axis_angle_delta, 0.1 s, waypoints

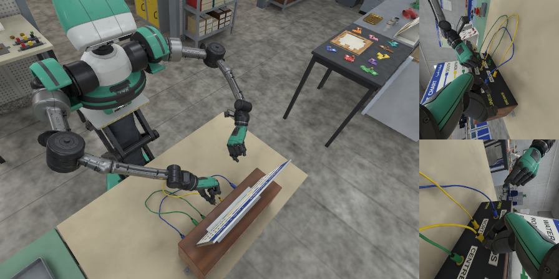R 641 12 126, 62 -2 -78, 3 100 0, 0, tips 16 37 126, 17 48 125, 6 44 67, -10 41 60, -21 40 54. L 590 236 152, 64 -1 -77, 0 100 -2, 19, tips 15 -23 124, 15 -71 126, 7 -44 74, -10 -40 66, -21 -39 59. Base. Camera 843 -329 991, -38 49 -78, 71 70 9

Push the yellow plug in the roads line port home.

right position: -0.6 -0.1 -0.7; rotation: -0.84 -0.49 -0.23 0.3; gripper: 0.0; thumb: -0.1 1.1 -0.3; index: 0.1 -0.7 -0.3; middle: 0.0 0.0 0.0; ring: 0.1 -0.1 0.1; little: 0.1 0.0 0.1
left position: 0.2 0.0 -0.1; rotation: 0.01 1.00 -0.02 0.3; gripper: 1.9; thumb: 0.0 0.0 0.0; index: -0.1 0.0 0.0; middle: 0.0 0.0 0.0; ring: 0.0 0.0 0.0; little: 0.1 0.0 -0.1
base: 0.0 0.0 0.0
